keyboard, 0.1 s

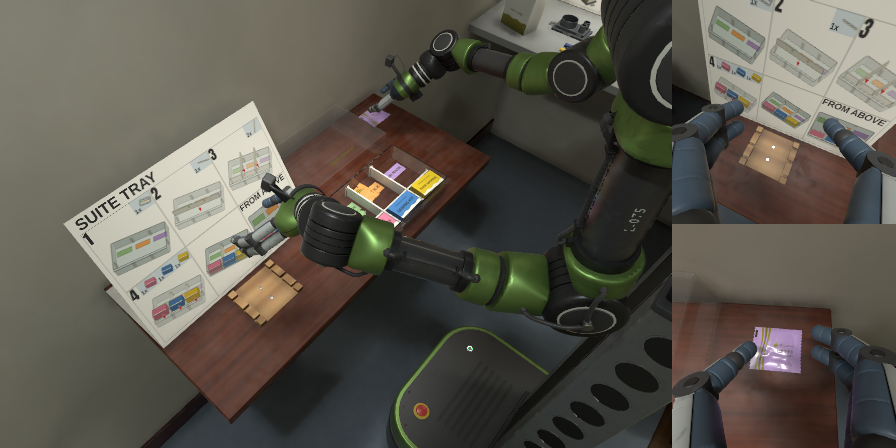R 137 841 1087, -48 77 42, 57 -9 82, 56, tips 0 -37 145, 12 36 147, -12 36 147. L -128 680 533, -71 64 29, 37 0 93, 82, tips 0 50 145, 12 -49 146, -12 -49 147. Base. Camera 895, 2 79 62, 100 -2 0

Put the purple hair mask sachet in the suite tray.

R> x1 L> f8 x1
